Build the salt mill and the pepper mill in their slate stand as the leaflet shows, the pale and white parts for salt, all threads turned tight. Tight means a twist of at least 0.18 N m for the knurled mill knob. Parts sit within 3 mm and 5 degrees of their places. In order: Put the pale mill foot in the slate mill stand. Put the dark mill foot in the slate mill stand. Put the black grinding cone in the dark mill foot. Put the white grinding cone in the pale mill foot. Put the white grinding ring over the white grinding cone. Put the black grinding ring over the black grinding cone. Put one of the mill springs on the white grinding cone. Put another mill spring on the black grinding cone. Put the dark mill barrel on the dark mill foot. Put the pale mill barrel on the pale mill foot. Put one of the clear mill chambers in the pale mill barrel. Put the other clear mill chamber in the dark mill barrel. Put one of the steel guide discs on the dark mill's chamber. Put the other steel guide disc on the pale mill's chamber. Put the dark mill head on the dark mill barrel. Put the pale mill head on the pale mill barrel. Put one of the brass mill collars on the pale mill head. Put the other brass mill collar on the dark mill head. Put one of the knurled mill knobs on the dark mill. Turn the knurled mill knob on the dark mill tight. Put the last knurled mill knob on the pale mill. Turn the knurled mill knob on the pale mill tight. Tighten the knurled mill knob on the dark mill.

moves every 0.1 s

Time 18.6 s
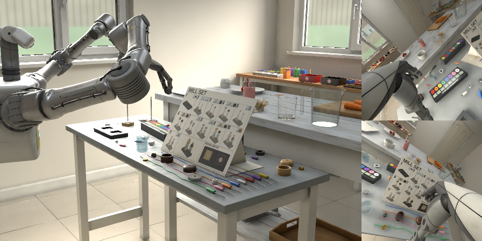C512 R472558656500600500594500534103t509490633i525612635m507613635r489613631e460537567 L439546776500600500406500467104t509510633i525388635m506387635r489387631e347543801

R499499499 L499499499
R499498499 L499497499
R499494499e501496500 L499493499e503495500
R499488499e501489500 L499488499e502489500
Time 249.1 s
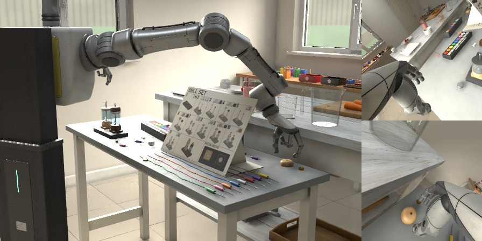C512 R599614647499600500577501436061t512512634i526589636m507589635r489544571e527503628 L390573840500600497401500485061t512488634i525411635m507411635r489456571e293524790

hold
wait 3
R499498500
hold
R498498501
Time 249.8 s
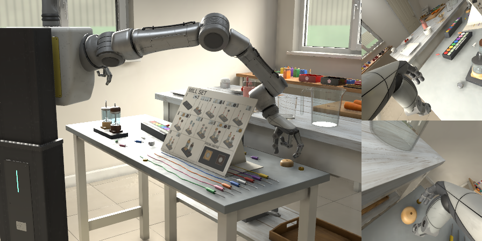C512 R599614647500600500577500436061t512512634i526589636m507589635r489544571e527503629 L390573840500600497401500485061t512488634i525411635m507411635r489456571e293524790

R498498501
hold
R498498500
hold
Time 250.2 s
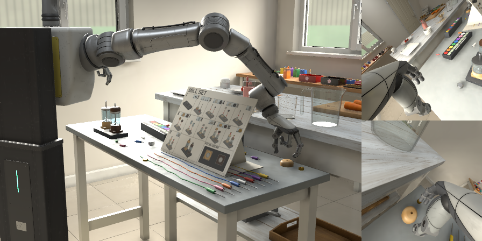C512 R599614647500600500577500436061t512512634i526589636m507589635r489544571e527503629 L390573840500600497401500485061t512488634i525411635m507411635r489456571e293524790

hold
R501503502
R504509505e505509515
R504515506
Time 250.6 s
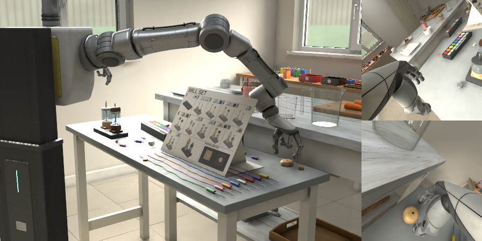C512 R599616648500600500577500436061t512512634i526589636m507589635r489544571e528504631 L390573840500600497401500485061t512488634i525411635m507411635r489456571e293524790

R503518506
R501518502
R499514500
R499507499
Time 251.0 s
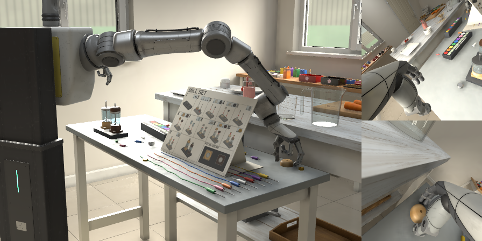C512 R601624650500600500577500436061t512512634i526589636m507589635r489544571e530510636 L390573840500600497401500485061t512488634i525411635m507411635r489456571e293524790

R498502499
hold
Rt500501500m500499500
R499499500t501504500i500496500m500496500
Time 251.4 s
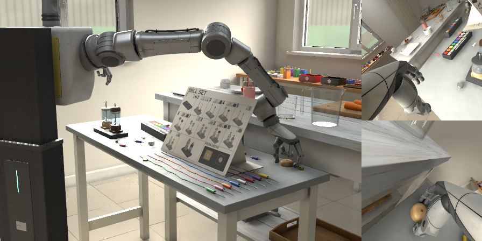C512 R601625650500600500577500436060t512512634i526589636m507589635r489544571e530510636 L390573840500600497401500485061t512488634i525411635m507411635r489456571e293524790

Rt501507500i500493500m500492500
Rt502510500i500490500m500490500
Rt501504500i499494500m500495500
Rt500499500i499495500m500499500
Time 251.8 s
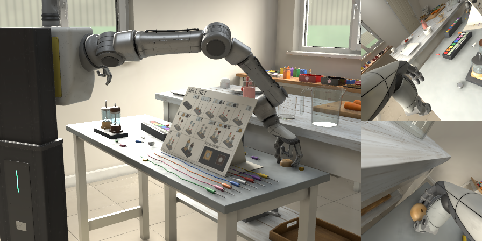C512 R601625650500600500577500436045t513519634i526581636m507581636r489544571e530510636 L390573840500600497401500485061t512488634i525411635m507411635r489456571e293524790

Rt500510498i499495499m500495498r500500499
Rt502525494i499489497m500488496r500500497
Rt503536490i499484496m500483495
Rt502532491i499485496m500484495r500500497
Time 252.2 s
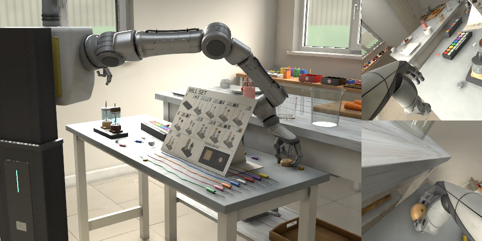C512 R601625650500600500577500436041t514522634i526579635m507580635r489544568e530510636 L390573840500600497401500485061t512488634i525411635m507411635r489456571e293524790

Rt502531492i498484497r500500497
Rt502527493i498486497m499485496r500500497
Rt501524494i498488498m500487497r500500497
Rt501520496i498491499m500490498r500501497
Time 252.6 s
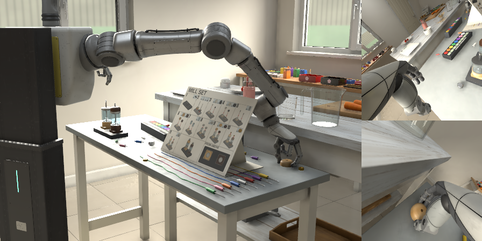C512 R601625650500600500577500436041t514521634i527579635m507579635r489544564e530510636 L390573840500600497401500485061t512488634i525411635m507411635r489456571e293524790

R499491500t500516497i498493499m500492498r500501497
R499480500t500513498i498493499m500493498r500501497
R497466503500498500500t500511498i499494499m500494498r500501498
R494455507500495500500t500511498
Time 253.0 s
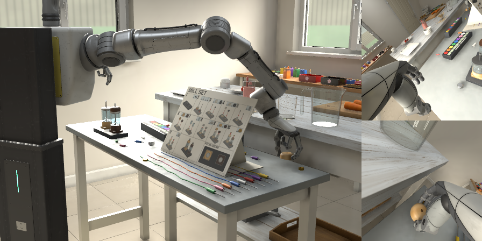C512 R600615651500600500578500438042t514521634i526579636m506580635r489545561e528505633 L390573840500600497401500485061t512488634i525411635m507411635r489456571e293524790

R487450518500493500500t500512498r500502499
R480450530500492500500t500514497m500493498
R474455541500491501500t500516497i499493498m500492498
R471461547500490501500t500517497i499492498m500491498
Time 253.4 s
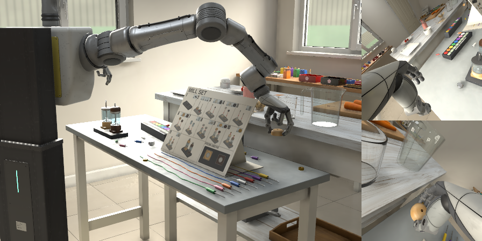C512 R592596664500600500585500448042t514521634i526579635m506580635r489547560e524495624 L390573840500600497401500485061t512488634i525411635m507411635r489456571e293524790

R468468551500490500500t500518497
R465473553500490500500t501519496i498491498m500490497
R463477554500491501500t500519496
R462480554500491501500t500518496
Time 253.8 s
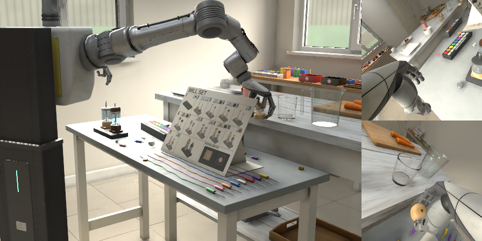C512 R578585686500600500592500460042t514521634i526579635m506579635r489547560e524492625 L390573840500600497401500485061t512488634i525411635m507411635r489456571e293524790

R461482554500491501500t500519496e507499526
R460484554500491501500t500519496e507498530
R459485553500491500500t500519496
R458487552500491500500t500519496
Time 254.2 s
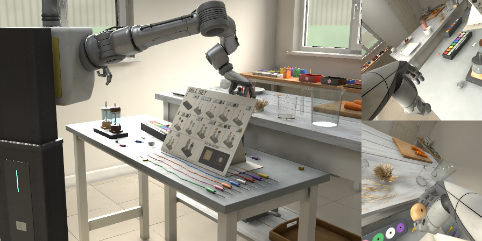C512 R561579709500600500596500472042t514521634i526579635m506579635r489547560e526492635 L390573840500600497401500485061t512488634i525411635m507411635r489456571e293524790

R457488550500491501500t500519496
R455489549500491501500t500519496
R453491548500490500500t500519496
R451491547501490500500t500519496e500498546
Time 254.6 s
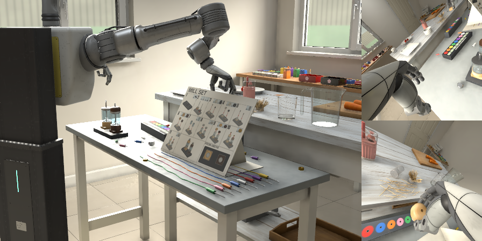C512 R545575728500600499599500484042t514521634i526579635m506579635r489547560e528492651 L390573840500600497401500485061t512488634i525411635m507411635r489456571e293524790

R450492545500490501500t500519496
R448493543500490501500t500519496
R446495540500490500500t500519496
R444495537501490500500t500519496
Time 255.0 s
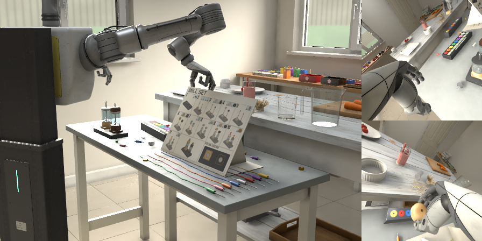C512 R520572749500600499600500500042t514521634i526579635m506579635r489547560e527492671 L390573841500600497401500485061t512488634i525411635m507411635r489456571e293524790

R442497534501489500500t500519496e487500549
R441497532500489501500t499519496i499492499e484499549
R439498529500489501500t499519496
R438499527500488500500t499519496
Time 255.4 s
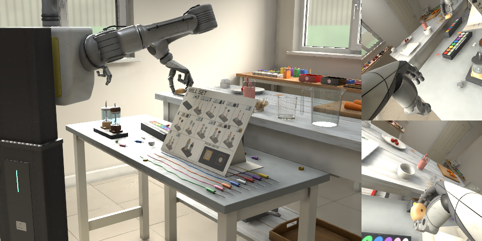C512 R495572762500600500599500516042t514521634i526579635m506579635r489547560e520491691 L390573841500600497401500485061t512488634i525411635m507411635r489456571e293524790

R437501524500488500500t499518496
R437502521500488501500t499518497m500491498
R436502519501488501500t499517497
R435502517501487501500t499517497
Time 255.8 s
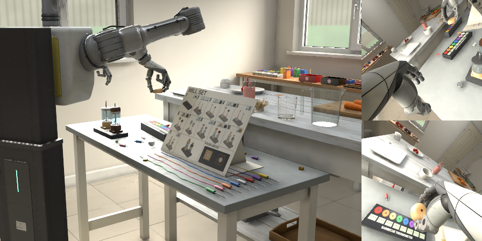C512 R468573772500600500594500534042t514521634i526579635m506579635r489547560e509493710 L390573841500600497401500485061t512488634i525411635m507411635r489456571e293524790

R435503515500487500500t499516497i499493499
R435504514500487500500t499515497m501492498
R435504513500486501500t498515497
R434504511500484501500t498515497
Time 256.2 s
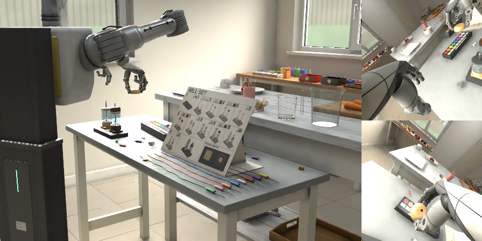C512 R441575778501600499585500552042t514521634i526579636m507579635r489547560e493495727 L390573841500600497401500485061t512488634i525411635m507411635r489456571e293524790

R435506509501483501500t498514497i499494499
R437507508501481501500t498514497
R449507507501481501500t498514497
R465508504500482501500t499516497i498493499
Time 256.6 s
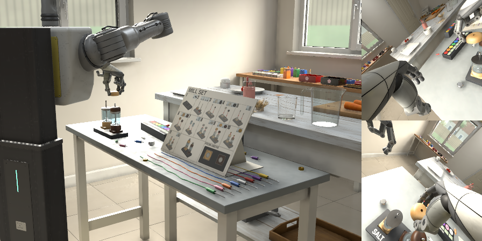C512 R418577782501600499571500571042t514521634i527579636m507579635r489547560e477497738 L389573841500600497401500485061t512488634i525411635m507411635r489456571e293524790

R482506501500486501500t499517497
R494503499501492501500t499517497
R499500499t499517497
Rt499516497
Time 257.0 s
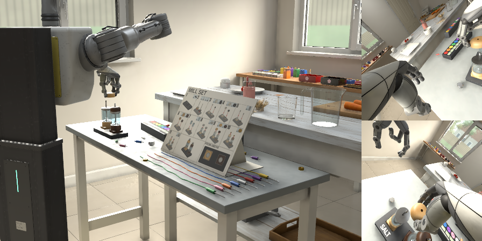C512 R412579782500600500561500579042t514521634i526579636m507580635r489547560e475498740 L390573841500600497401500485061t512488634i525411635m507411635r489456571e293524790

R500499499500500500500t498515497
Rt498515497
Rt498515497
Rt498515497
Rt498515497
Rt498515497
Rt498515497
Rt498515497
R501499498t498515497
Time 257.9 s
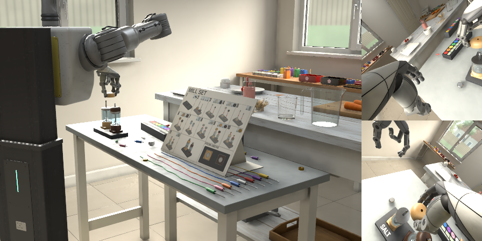C512 R412579783500600500561500580042t514521634i526579636m507579635r489547560e475498740 L390573841500600497401500485061t512488634i525411635m507411635r489456571e293524790

R502500497t498515497
Rt498515497
Rt498515497
Rt498515497
Rt498515497
R500499499t498515497
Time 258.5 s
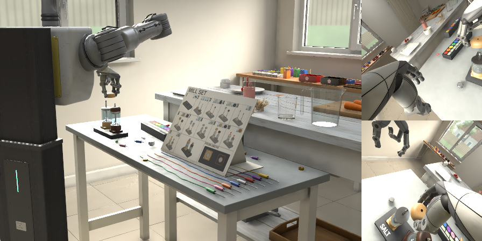C512 R413580782500600500561500579042t514521634i526579636m507579635r489547560e475498739 L390573841500600497401500485061t512488634i525411635m507411635r489456571e293524790

R494500502t498515497
R487502506t498515497
R485506508t498515497
R488509507t498515497
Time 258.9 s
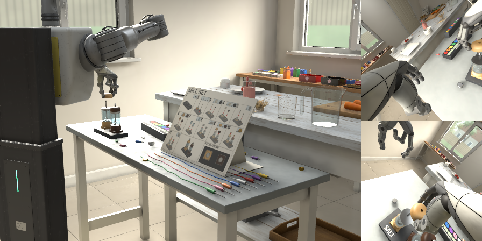C512 R409581785500600499561500579042t514521634i526579636m507579635r489547560e471500742 L390573841500600497401500485061t512488634i525411635m507411635r489456571e293524790

R494510503t498515497
R499509500t498515497
R500509499t498515497
R500510498t498515497
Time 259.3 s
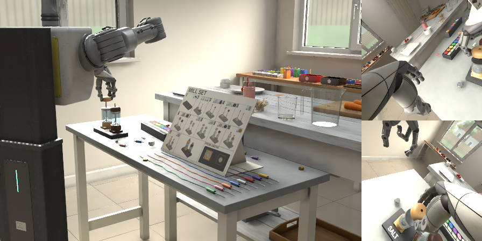C512 R407586786500600500561500579042t514521634i526579636m507579635r489547560e469503743 L390573841500600497401500485061t512488634i525411635m507411635r489456571e293524790

R500514498t498515497
R501518499t498515497m499492497
R501516499t498515497
R501511498t498515497
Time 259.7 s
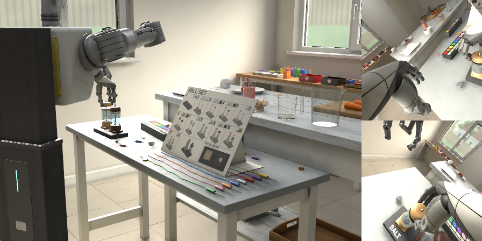C512 R407592786500600500561500580042t514521634i526579636m506579635r489547560e468507744 L390573841500600497401500485061t512488634i525411635m507411635r489456571e293524790

R500505498t498517497i499493499m500491498
Rt498517497
Rt498518496i499492498
R501500499t498517496
Rt498516497
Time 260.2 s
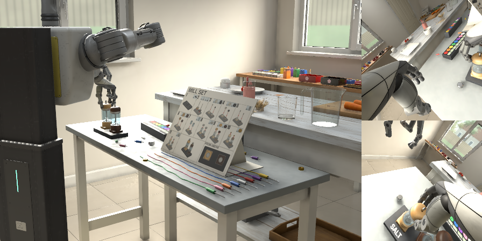C512 R407594786500600500561500580042t514521634i526579635m506579635r489547560e467508744 L390573841500600497401500485061t512488634i525411635m507411635r489456571e293524790

Rt498517497
Rt498515497i499494499m501492498
Rt499506499i500498500m500497499
Rt500500499i500501500m500501500
Rt500499500
Ri500501500m500501500
